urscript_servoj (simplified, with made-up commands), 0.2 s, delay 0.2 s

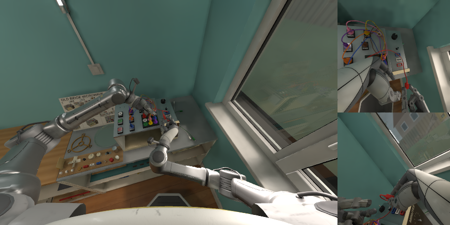R joints 20 10 -72 100 -64 -95 159, 528 21 1125, 91 34 -23, 38 -91 17, 0, tips 17 39 134, 17 63 135, 7 48 68, -11 47 60. L joints 40 49 -41 119 78 -73 102, 552 83 1148, -41 -77 -49, -67 -10 73, 22, tips 14 -24 134, 16 -77 135, 7 -47 80, -11 -44 71. Torso joints 940. Base. Head 0 49. Camera 134 2 1635, 66 0 -75, 0 -100 0
right: servoj([0.3472, 0.1795, -1.2491, 1.7500, -1.1253, -1.6635, 2.7810])
right: rq_move(255)
right: set_thumb([0.017, 0.039, 0.134])
right: set_index([0.017, 0.063, 0.135])
right: set_middle([0.007, 0.048, 0.068])
right: set_ring([-0.011, 0.047, 0.060])
left: servoj([0.7046, 0.8569, -0.7152, 2.0737, 1.3556, -1.2809, 1.7850])
left: rq_move(202)
left: set_thumb([0.014, -0.024, 0.134])
left: set_index([0.016, -0.077, 0.135])
left: set_middle([0.007, -0.047, 0.080])
left: set_ring([-0.011, -0.044, 0.071])
set_torso([0.940])
set_base([0.000, 0.000, 0.0000])
set_head([0.0008, 0.8500])

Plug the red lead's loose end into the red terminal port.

right: servoj([0.3469, 0.1776, -1.2502, 1.7486, -1.1267, -1.6639, 2.7810])
right: set_thumb([0.017, 0.047, 0.132])
right: set_index([0.018, 0.056, 0.133])
left: servoj([0.7029, 0.8370, -0.7223, 2.0564, 1.3564, -1.2816, 1.8251])
left: rq_move(203)
left: set_thumb([0.014, -0.024, 0.133])
set_base([0.000, 0.000, 0.0003])
set_head([-0.0014, 0.8499])
